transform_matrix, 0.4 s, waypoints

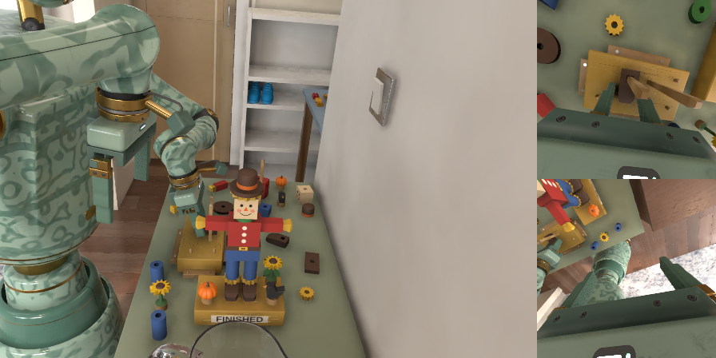R 361 -243 324, -9 0 -100, 0 -100 0, 110. L 392 63 55, 27 3 -96, 15 -99 1, 38. Base. Camera 604 -717 635, -7 88 -48, 99 12 8
right matrix: 0.996 0.001 -0.088 0.361 0.001 -1.000 0.002 -0.243 -0.088 -0.002 -0.996 0.324; gripper: 0.110
left matrix: 0.950 0.153 0.273 0.392 0.150 -0.988 0.031 0.063 0.274 0.012 -0.962 0.055; gripper: 0.038
base: 0.000 0.000 0.000

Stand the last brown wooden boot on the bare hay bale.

left matrix: 0.949 0.157 0.274 0.386 0.153 -0.988 0.035 0.065 0.276 0.008 -0.961 0.104
